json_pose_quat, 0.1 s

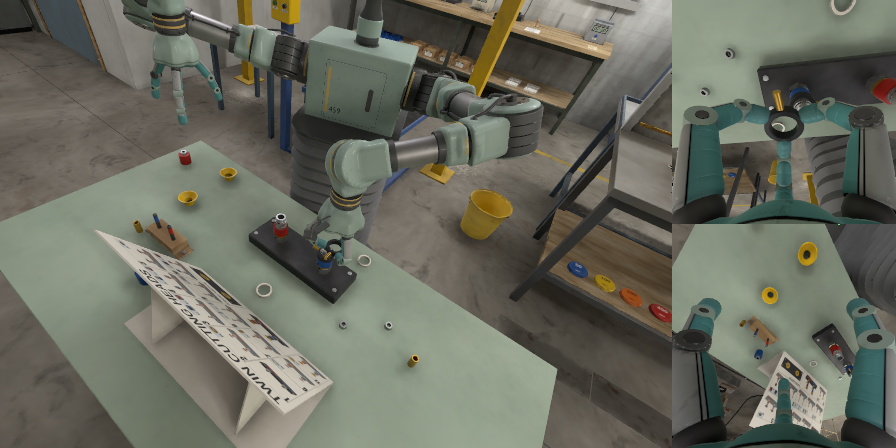R 345 -351 310, 0 0 -100, 0 100 0, 142, tips 0 -82 147, 71 41 147, -71 41 147. L 500 95 142, 0 0 -100, 7 -100 0, 36, tips 0 26 132, 22 -13 131, -22 -13 132. Base. Camera 955 161 685, -70 -11 -71, -29 95 13
{"right": {"position": [0.345, -0.351, 0.310], "rotation": [0.000, 0.000, 1.000, -0.002], "gripper": 0.142, "thumb": [0.000, -0.082, 0.147], "index": [0.071, 0.041, 0.147], "middle": [-0.071, 0.041, 0.147]}, "left": {"position": [0.500, 0.095, 0.142], "rotation": [0.002, 0.999, 0.036, -0.003], "gripper": 0.036, "thumb": [0.000, 0.026, 0.132], "index": [0.022, -0.013, 0.131], "middle": [-0.022, -0.013, 0.132]}, "base": [0.000, 0.000, 0.000]}

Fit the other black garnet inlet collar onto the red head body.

{"right": {"position": [0.345, -0.350, 0.310]}, "left": {"position": [0.490, 0.049, 0.157], "rotation": [0.004, 0.981, -0.194, 0.001], "gripper": 0.021, "thumb": [0.000, 0.019, 0.128], "index": [0.013, -0.007, 0.127], "middle": [-0.013, -0.006, 0.127]}}
